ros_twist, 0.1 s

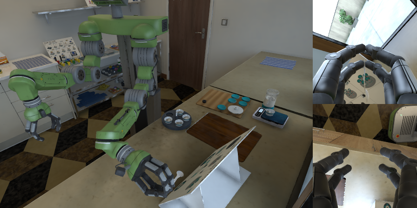R 602 -6 236, 0 0 -100, -100 2 0, 57, tips 18 -37 146, 18 36 147, -18 36 147, -18 -36 147. L 603 599 267, 11 96 -24, 44 -26 -86, 0, tips 18 7 146, 18 -6 145, -18 -7 146, -18 7 146. Base. Camera 878 751 759, -71 -45 -54, -51 86 -5

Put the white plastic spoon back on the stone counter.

right_twist: {linear: {x: 0.000, y: 0.000, z: 0.000}, angular: {x: 0.00, y: 0.00, z: 0.00}}
right_gripper: {position: 0.057}
right_thumb: {thumb_x: 0.000, thumb_y: 0.000, thumb_z: 0.000}
right_index: {index_x: 0.000, index_y: 0.000, index_z: 0.000}
right_middle: {middle_x: 0.000, middle_y: 0.000, middle_z: 0.000}
right_ring: {ring_x: 0.000, ring_y: 0.000, ring_z: 0.000}
left_twist: {linear: {x: 0.086, y: -0.090, z: -0.200}, angular: {x: -0.55, y: 0.52, z: -0.46}}
left_gripper: {position: 0.000}
left_thumb: {thumb_x: 0.000, thumb_y: 0.000, thumb_z: 0.000}
left_index: {index_x: 0.000, index_y: 0.000, index_z: 0.000}
left_middle: {middle_x: 0.000, middle_y: 0.000, middle_z: 0.000}
left_ring: {ring_x: 0.000, ring_y: 0.000, ring_z: 0.000}
cmd_vel: {linear: {x: 0.000, y: 0.000}, angular: {z: 0.00}}
